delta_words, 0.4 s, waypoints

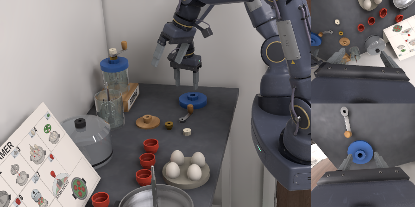R 62 865 1788, 0 100 0, -85 0 52, 66. L -6 633 1485, -41 91 1, -61 -27 -74, 110. Base. Camera 951, -3 47 88, 100 7 0

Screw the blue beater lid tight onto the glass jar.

R right 22 down 32 away 10 ccw 1 L right 0 B500500500
